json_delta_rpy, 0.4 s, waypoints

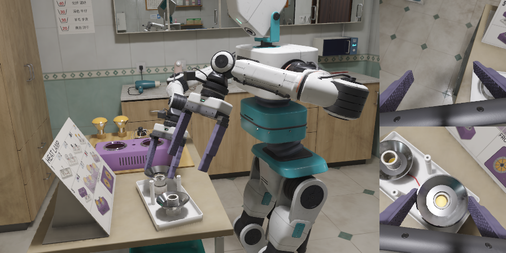R 510 54 85, 39 28 -88, 59 -81 0, 105. L 490 403 269, 47 17 -87, 34 -94 0, 128. Base. Camera 697 1232 625, -24 -92 -30, -96 26 -4

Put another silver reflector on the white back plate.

{"right": {"position": {"x": -0.7, "y": -0.2, "z": -22.5}, "rotation": {"roll": -0.4, "pitch": 0.1, "yaw": -0.1}, "grip": 0.80}, "left": {"position": {"x": 0.0, "y": 0.1, "z": 0.0}}}
